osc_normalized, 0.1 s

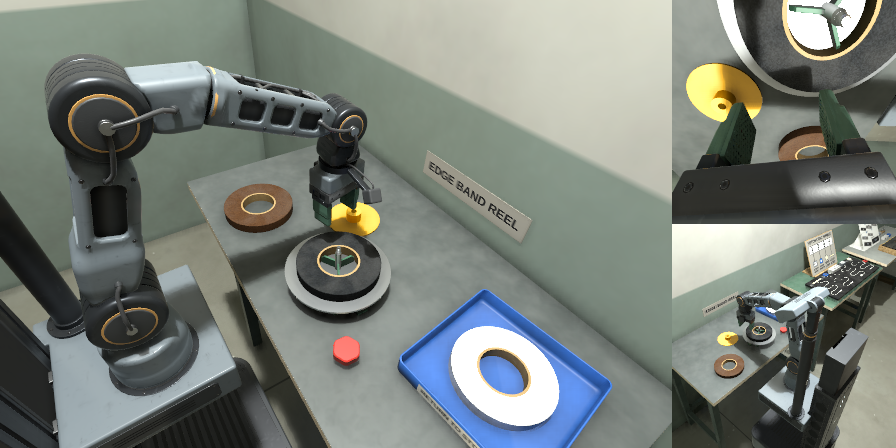R 459 -7 946, -1 0 -100, -97 -23 1, 62. Base. Camera 136 -482 1421, 42 62 -67, 84 -55 2

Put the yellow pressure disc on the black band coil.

[0.118, 0.081, -0.014, 0.004, -0.008, 0.088, -0.33, 0.000, 0.000, 0.000]
